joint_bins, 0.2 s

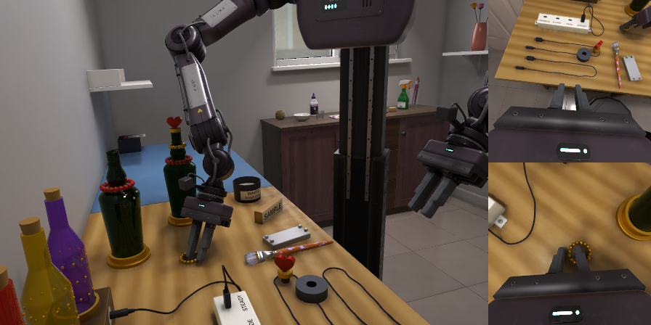R joints 53 40 -109 76 -12 -34 -64, 516 -241 20, 50 -5 -86, -10 -99 0, 21. L joints 52 72 -101 112 -8 -12 -118, 429 202 164, 46 -44 -77, -70 -72 0, 20. Torso joints 930. Base. Camera 1090 211 429, -84 -46 -27, -47 88 -6

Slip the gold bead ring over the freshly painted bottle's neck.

126 125 128 122 129 130 128 48 128 128 128 128 128 128 128 46 128 128 128 128
